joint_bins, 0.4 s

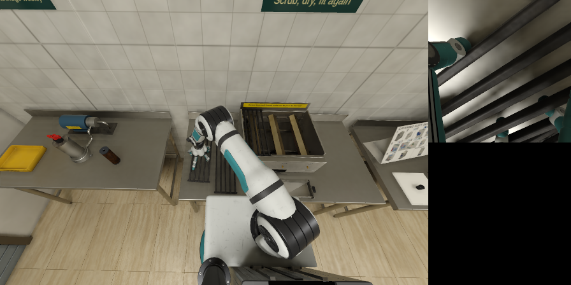R joints -31 77 78 -9 20 133, 566 292 21, 10 0 -99, -6 -100 0, 103, tips 0 -60 146, 109 -35 132, 32 49 147, -32 49 147, -108 -35 134. Torso joints 871. Base. Camera 13 190 1043, 54 0 -84, 1 -100 0

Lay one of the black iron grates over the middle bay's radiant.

129 115 140 129 128 126 110 128 136 123 123 129 132 131 123 127 125 124 128 134 130 133 128 128 128 128
